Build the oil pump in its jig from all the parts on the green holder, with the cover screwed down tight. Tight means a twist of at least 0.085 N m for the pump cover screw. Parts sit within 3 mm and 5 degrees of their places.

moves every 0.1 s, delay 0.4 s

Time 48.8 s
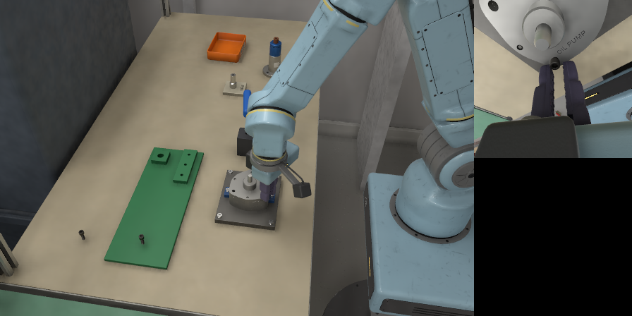C543 R513667401500600499563501578011e559548402

R515499496
R503500508
R490500516
R483500515
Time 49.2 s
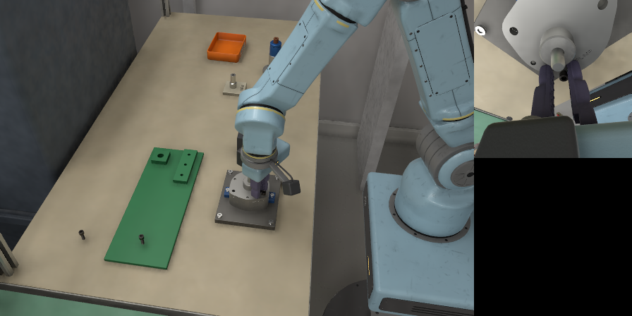C543 R511667401500600500564500577014e558548402

R485500507
R498500493
R510500484
R517500487
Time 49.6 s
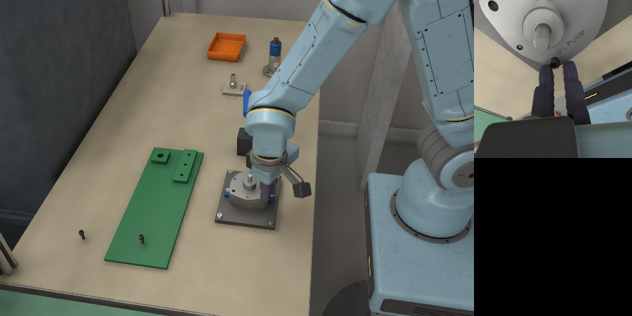C543 R513667401500600499563501578010e559548402

R514500497
R503500508
R490500515
R484500515
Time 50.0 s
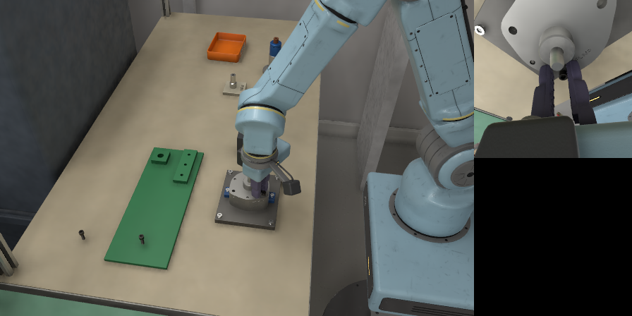C543 R511667401500600500564500577013e558548402

R486500506
R497500493
R509500485
R518500487
